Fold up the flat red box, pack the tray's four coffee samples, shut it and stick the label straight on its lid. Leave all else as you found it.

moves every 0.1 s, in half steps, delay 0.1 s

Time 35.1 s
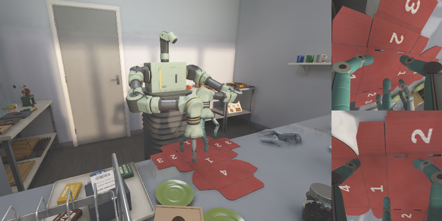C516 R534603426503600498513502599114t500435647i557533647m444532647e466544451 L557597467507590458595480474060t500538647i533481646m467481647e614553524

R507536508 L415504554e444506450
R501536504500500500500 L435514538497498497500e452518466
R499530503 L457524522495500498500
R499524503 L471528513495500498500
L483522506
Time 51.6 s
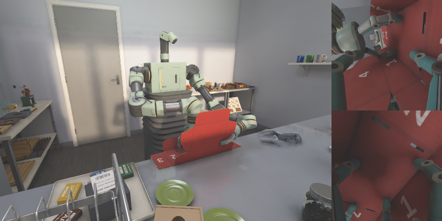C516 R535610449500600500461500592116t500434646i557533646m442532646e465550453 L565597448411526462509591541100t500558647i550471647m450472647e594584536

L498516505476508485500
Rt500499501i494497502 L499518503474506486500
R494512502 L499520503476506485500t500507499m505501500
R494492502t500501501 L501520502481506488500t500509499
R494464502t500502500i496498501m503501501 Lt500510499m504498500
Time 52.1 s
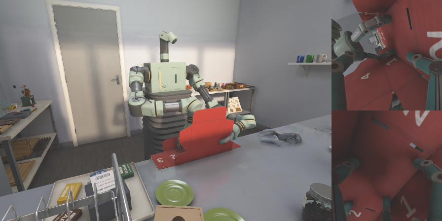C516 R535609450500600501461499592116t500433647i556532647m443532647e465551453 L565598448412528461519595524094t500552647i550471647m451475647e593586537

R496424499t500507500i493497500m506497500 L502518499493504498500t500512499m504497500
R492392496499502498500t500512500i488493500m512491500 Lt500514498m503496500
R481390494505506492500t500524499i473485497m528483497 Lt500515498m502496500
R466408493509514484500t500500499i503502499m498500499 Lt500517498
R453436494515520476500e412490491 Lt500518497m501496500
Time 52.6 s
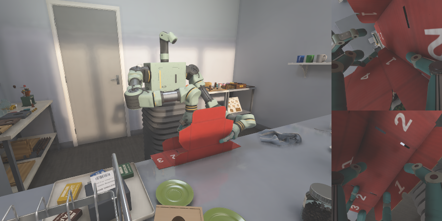C516 R532592449502600501463500593073t500452647i536521647m463522647e462540449 L565598448413529460521595523094t500551647i550471647m452473647e592586537

R446458492518526472500t500489500 Lt500519497
R442474491521526469500 Lt500520497m500497500
R442482491521528469500 Lt500521497
R442484491520526467500 L501520504t500522497m500498500
R444486492520528467500 Lt500523497m500499500
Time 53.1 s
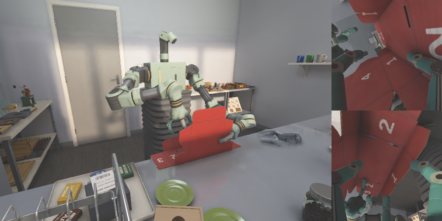C516 R521584448525596511480494598103t500440647i551530647m449529647e441540449 L565598448413529461521595522096t500552646i550471647m451470647e592586537

R444484492520528467500 Lt500524496m500499500
R444486492521528469500 Lt500525496
R442486493521526469500 Lt500526496
R444488492521526469500 Lt500526496
R449492493518526468500 Lt500527496
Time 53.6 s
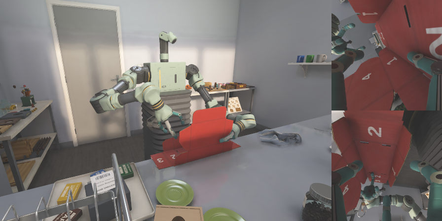C516 R509581447550585517497482598103t500440647i551530647m448529647e417546457 L565598448412528461521595522097t500553646i550471647m450470647e592586536

R452502492518528468500 Lt500528495m499500500
R464522494519526470500 Lt500529495m499500500
R474542492519526470500 Lt500530495
R491562493516522473500 Lt500530495m501500500
R501574491515522476500 Lt500531495
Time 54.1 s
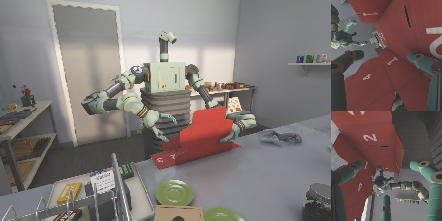C516 R501584445572568515511467594103t500440647i551530647m448529647e400551470 L565598448412528461521596521098t500554646i550471647m449471647e592585536

R506572494512518481500 Lt500532494
R507560495510514486500
R506536498505508492500 Lt500512500i496502500m504502500
Lt500501500i492504500m509505500
Lt500496501i488507500m513507500
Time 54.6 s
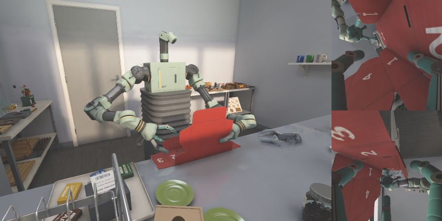C516 R502597444581558512516459590103t500440647i551530647m448529647e398561478 L565598448412528461521595521095t500553647i549472647m450471647e593585536

Lt500499500i494503500m509505500
Lt500499499i496502499m508504499
Lt500498499i497502499m508505499
Li498501500m506504500
R503498501 Lt500502500i501500500m504503500
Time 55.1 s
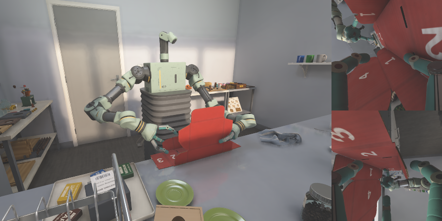C516 R502597444581557512516459590103t500440647i551530647m448529647e398562478 L566599448413530461523595522078t500545647i539478646m457474646e593586537

Li502499500
R504498501 Lt500504500m503502500
Lt500504500
R503498501 Li501499500m502502500
hold
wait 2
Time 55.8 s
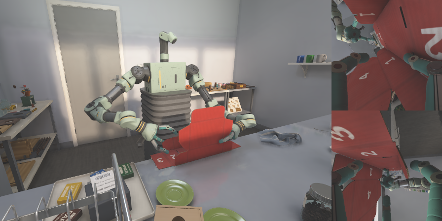C516 R503597444581557512516459590103t500440647i551530647m448529647e398562478 L566599448413530461523595522080t500546647i541477646m456474647e593586537

R509498488500506500500 L497518503t500504499i501499500
R516498475500510500500 L497522503
R527498458500516500500
R534500452500520500500
R544500457500524500500 Lt500505500
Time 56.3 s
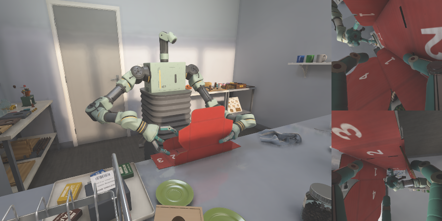C516 R505597439582557507522459588104t500440647i552530647m448529647e400563477 L566599448413531461524595522080t500545647i541476646m455474647e593586537

R551498471498526501500i499499500
R555498493498522501500
R554498508497516499500
R549498518499510498500i497500501
R539498520
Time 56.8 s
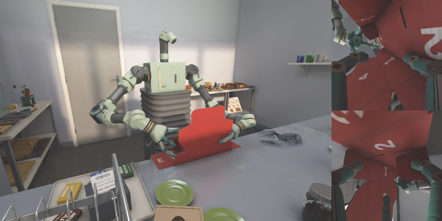C516 R515597435582558494535459584104t500440647i553529646m448529647e407566474 L566599448414531460524594522081t500545647i542476646m455474647e593586537

R512500509500494500500
R482500492501484502500
R451502469501472502500
R436500457500464500500
R439498454499464498500i501501500
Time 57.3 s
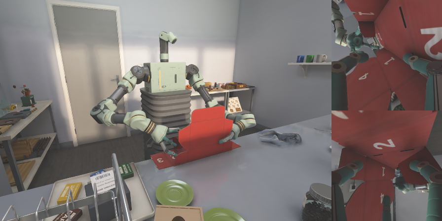C516 R514597434581558502527459587103t500440647i550529647m448529647e408565473 L566599448414531461524594522081t500545647i542476646m455474647e593586537

R454496459499468498500
R480496463500474500500
R502496463500478500500
R520498472501480502500
R526498484500482500500
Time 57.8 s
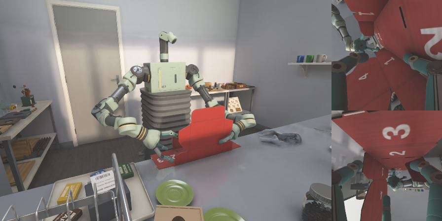C516 R506597425580557519507459591103t500440647i551530647m448529647e413562468 L566599448414531460524594522081t500545647i542476646m455474647e593586537

R534498505501484502500
R537498521500484500500
R530498536500486500500
R516498543500490500500
R503500550
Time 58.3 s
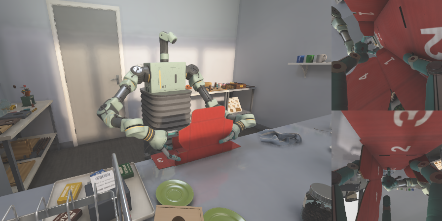C516 R513597428577557529496459591103t500440647i551530647m448529647e422562464 L566599448414531461524594522080t500545647i542476646m455474647e593586537

R501500551500496500500
R514500546500496500500
R532500542500494500500t500502500
R553498534
R564498530t500502500
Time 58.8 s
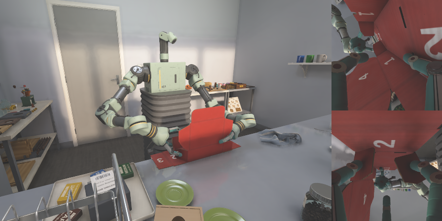C516 R515597438576558531493460591104t500439647i551530647m448529647e418564466 L566599448414531461524594522080t500545647i542476646m455474647e593586537

R568498518i501500499
R563498509t500501500
R553498500
R539498497
R524500496i499501500
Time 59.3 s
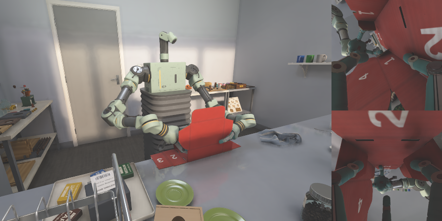C516 R528597440575557532493459591103t500442646i552529646m448529647e427566464 L566599448414531461524594522081t500545647i542476646m455474647e593586537

hold
Rt500498500
Ri500501501
Rt500497500
R501498502t500496500
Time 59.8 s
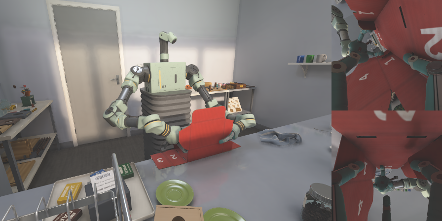C516 R530597440575557532493459591102t500443647i552530647m448529647e429566463 L566599448414531461524594522081t500545647i542476646m455474647e593586537

R493498517
R487498534t500495500
R485498535
hold
Ri501501499
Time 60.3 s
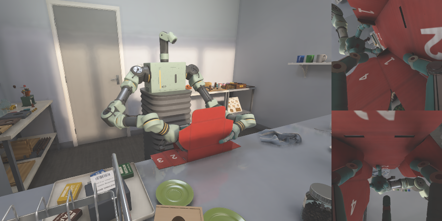C516 R528597445575557532493459591104t500438647i551530647m448529647e426567465 L566599448414531461524594522081t500545647i542476646m455474647e593586537

R499500498t500501500
R492500490i501502499
R482500481
R465500472i502501500
R452500468i502501500
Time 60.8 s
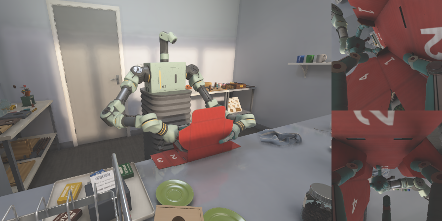C516 R526597443576557532493459591104t500439647i551531646m448529647e425567465 L566599448414531461524594522081t500545647i542476646m455474647e593586537

R449498470
R455498476t500501500
R471498485i500499500
hold
hold
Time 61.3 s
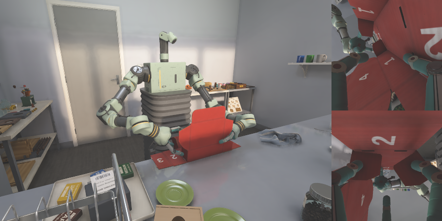C516 R516597438576557532492459591104t500440647i552531646m448529647e420565466 L566599448414531461524594522081t500545647i542476646m455474647e593586537

R501498502
hold
hold
R483496506t500502500i497498500m502499500
R464496513t500511500i490494500m509495500
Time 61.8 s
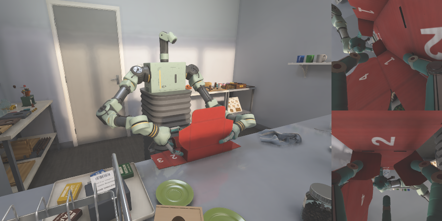C516 R516597438575557532492459591104t500440647i552530646m448529647e420564466 L566599448414531461524594522081t500545647i542476646m455474647e593586537

R447496523506504498500t500511500i489494500m510495500
R444500533509510495500t500509500i489494500m510495500
R444506546517518488500t500505500i495497500m504498500
R446512558522524484500t500504500i496497500m504497500
R447516566525528480500t500504500m504498500
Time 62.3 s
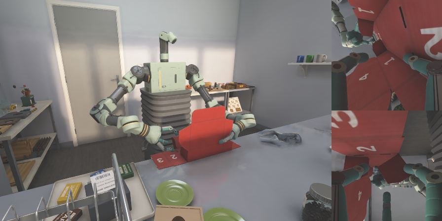C516 R505597444580552530497454589078t500453647i540523646m459524647e408564472 L566599448414531461524594522081t500545647i542476646m455474647e593586537

R448518568525528480500i495497499m505497499
R448518570527528480500t500512498i484491497m516491497e420504586
R450518567527528480500t500504499i495498499m505497499
R455520563527528480500t500498500i504503501m496502501
R462524554525528480500
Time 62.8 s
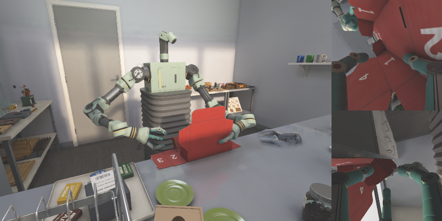C516 R494600459592534520507438578056t500462646i530517645m470517645e390566491 L566599448414531461524594522081t500545647i542476646m455474647e593586537

R476534539526526482500t500497501
R489542523526528482500m498501500
R502554506527528480500e528574577
R511562496527530480500e548588580
R517570489527528480500e568598584
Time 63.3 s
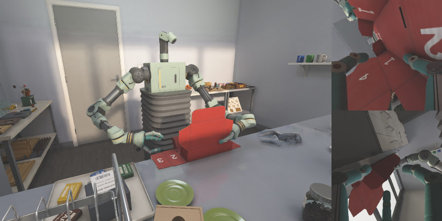C516 R490609464598518505511423563070t500457647i537521646m463521647e386573508 L566599448414531461524594522081t500545647i542476646m455474647e593585536

R520572484526528482500e578594576
R520576478524526483500e587584560
R520576472521522486500e590572544
R518566472514516491500e578552523
R515550476509510495500e567540510
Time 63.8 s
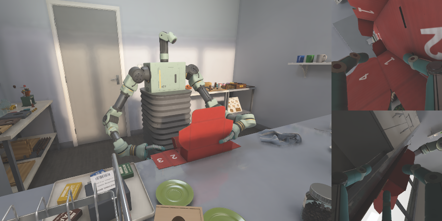C516 R494624459599505488510412546070t500457647i537522646m463521647e403593523 L566599448414531461524594522081t500545647i542476646m455474647e593585536

R516526469505506496500e550526493
R517506460e539516478
R519492459
R512484468
R507470483501500504500
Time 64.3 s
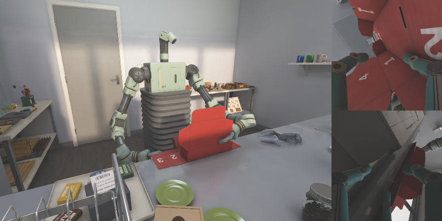C516 R497629452599503484509410543070t500457647i537522646m463521647e414599521 L566599448414531461524594522081t500545647i542476646m455474647e593585536

R499454490
R490440491505500507500
R484434491505500509500
R481432490507498512500
R485430493504496516500
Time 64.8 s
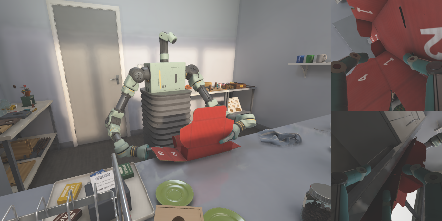C516 R496618449598508484514409540069t500457647i537522646m464520647e408595518 L566599448414531460524595522080t500545647i542476646m455475647e593586537

R490428495500492519500m499502500
R496428499495490523500m499503500
R503432503493486528500e439420431
R512440509493486532500m498504500
R523448511489492534500
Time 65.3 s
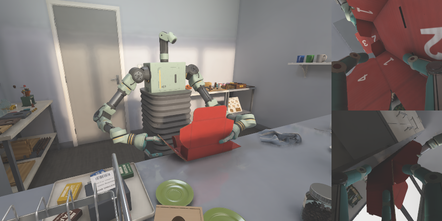C516 R494604449597524491526413542069t500457647i537522646m464520646e394582509 L566599448414531460524595522080t500545647i542476646m455475647e593585537

R533458516484500531500
R546466522480508526500m498504501e494466460
R554472525480512522500e513498476
R553478523485514516500
R544482516489512510500
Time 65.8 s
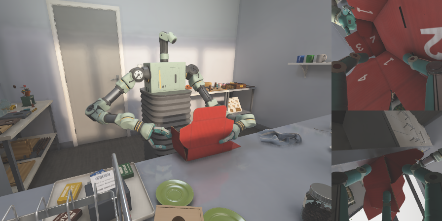C516 R502597453589543485544426551070t500457647i537522646m462522647e389570497 L566599448414531460524595522080t500545647i542476646m455475647e593585537

R527490509494508506500
Rm500502500
hold
hold
R511502494494500500500
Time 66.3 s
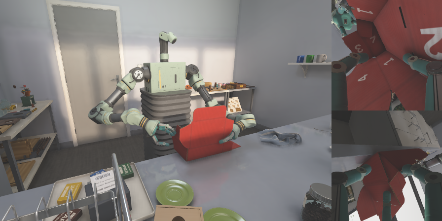C516 R506596454587545479549430551071t500457647i537522646m462522647e393575498 L566599448414531461524594522080t500545647i542476646m455475647e593585536

R521504486487500500500m501502500
R532506478477500500500
R539508473473500501500t500504500m503499500
R539506484477510506500t500505500m504497500
R534504494486520514500
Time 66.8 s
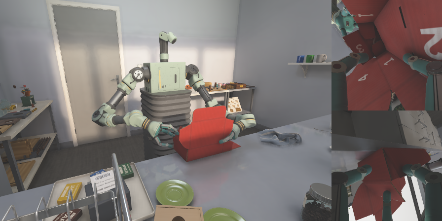C516 R511596450587542473549437560069t500459647i538522646m464521646e397579498 L566599448414532461524594522080t500545647i542476646m455475647e593585536

R527500509497532520500t500505499i492495499m507496499
R521498512502540525500
R520498514507542525500
R517498513507538525500e606556517
R517498507509518526500e582526481
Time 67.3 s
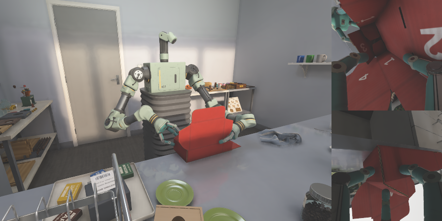C516 R515597452571553454570446546057t500465646i534517645m467516646e413593504 L566599448414532461525594522081t500545647i542476646m455475647e593585536

R513500500511496530500
R510502492513476529500i497501500
R507504489515466529500
R507506489518464527500
R507506489520468531500
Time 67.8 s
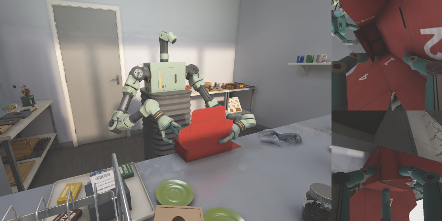C516 R517597452562570464576457548055t500464646i531518645m469516645e422592493 L566599448414532461524594522080t500545647i542476646m455475647e593585536

R507508491524476536500m501501500
R506508494525484540500t500505499i495497499m505498499
R508510497526496542500
R508512499524506542500m505498500
R509512501519516542500
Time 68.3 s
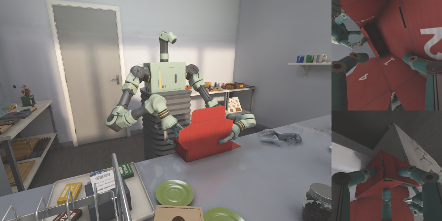C516 R517599451545588485580468552051t500467645i529517645m472516645e428578474 L566599448414532461524594522080t500545647i542476646m455475647e593585536

R508514504517520541500t500504500m503499500
R506514504515516541500
R502512506515506541500i497499500
R495510504514490538500i497500500m501497500
R491506503512476534500t500506499i495498500m504495500e542464474
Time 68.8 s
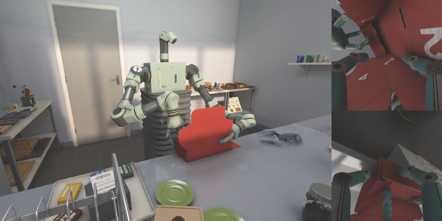C516 R517601451516598492590488541048t500467646i527515645m473516645e440566461 L566599448414532461524594522080t500545647i542476646m455475647e593585536

R488504502509464526500i495497499m505496499
R490502501507458521500i498498500m505497499
R490502497505454513500t500502500i500500501m503498500
R490502495503452508500t500500501i502501501m501499500
R492502495501452504500i502502501
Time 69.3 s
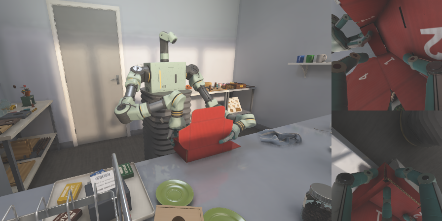C516 R515602452501600500576500564041t500473646i524514645m474516646e447560457 L566599448414531461524594522080t500545647i542476646m455475647e593585537

R493502492501452502500t500494501i505503501m496501501
R495502491500454500500t500493500i506504501m494502501e503518509
R497502491500460500500t500494500m494502501e505514507
Rm496501501
hold
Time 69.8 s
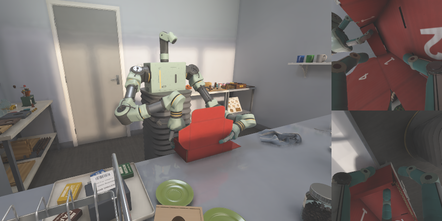C516 R514602450500600500551500586055t500465646i530517646m468519647e447562458 L566599448414532461524594522080t500545647i542476646m455475647e593586537

hold
R500498500500500500500m500499500 L500498500500500500500
Rm501499499
Rm501498499
Rm501498499 Lt500505500i504498501m498499500
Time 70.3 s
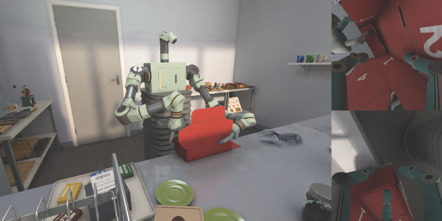C516 R514603449500600500549499587056t500465647i530518646m467520647e447562458 L566599447414534461526594524081t500548647i542476646m457476647e593585537

Rm501497500 Lt500509500i508496501m494496500
Rm502497500 Lt500499500i498502500m503501500
Lt500508500i504498500m496497500
R498500501m503498500 L499502503
R496502499500496500500
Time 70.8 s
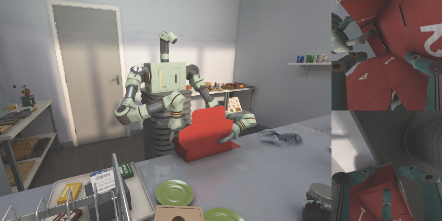C516 R514602450500600500549500587056t500465647i530518646m467518647e446562458 L566599447414532461525594522088t500550647i546474647m454474647e593586537

R493504498498490501500m503498500
R494504494498478501500m504498500
R498502488498464501500e504498499 Lt500509500i502499500m499499500
R502500482501456502500m504498499 Lt500511500
R505502477501454502500m504498499 Lt500512499
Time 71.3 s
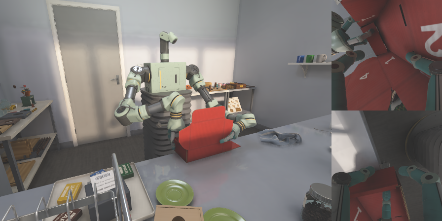C516 R513603448500600500536500593055t500465647i530518646m469518647e446563458 L566599447414531461524595522094t500551647i550472647m451471647e593586537

R506510475500462500500 Lt500513499m499500500
R508518474500474500500 Lt500514499
R507522478500486500500 Lt500515499
R505520483 Lt500516499
R503512490m501497500 Lt500516499
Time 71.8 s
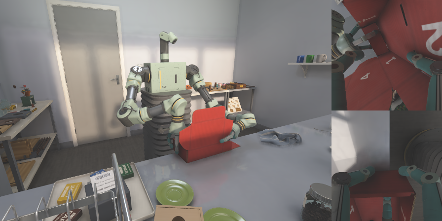C516 R515606443500600500514500599054t500465647i530518646m471518646e449565459 L566598447413531461524595521096t500553647i550471647m450471647e593586537

Rm500497500 Lt500517498
Lt500518498
Rt500505500i496498500m500498500 Lt500519498
Rm500499500 Lt500519498
Rt500505500i496498500 Lt500520498m500499500
Rt500505500i496497500 Lt500520497
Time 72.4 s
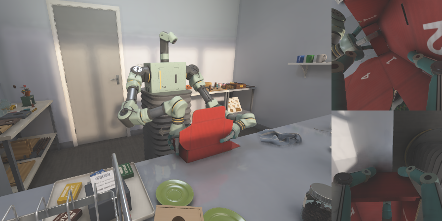C516 R515607442500600500513500599050t500468646i528517646m470518646e450566460 L566598447413530460524595521097t500554647i550471647m450472647e593586536

Rt500505500m500499500 Lt500521497
Rt500505500i496498500
Rt500505500i496498500 Lt500521497
Rt500505500i496498500 Lt500522496m499499499
Rt500505500i496498500
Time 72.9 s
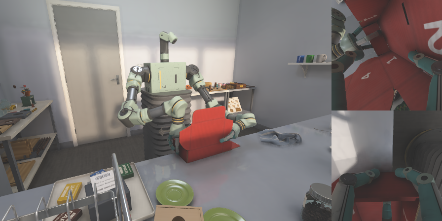C516 R515607442500600500513500599042t500476647i523513647m470518646e450566460 L566597447413530460523595521098t500555647i550471647m450471647e593585536

Rt500499500i495497500m500499500 Lt500523496
hold
Ri495497500m500499500 Lt500523497
Ri494497499
Ri493497499 Lt500523497m501500501
Ri493497499 Lt500523497
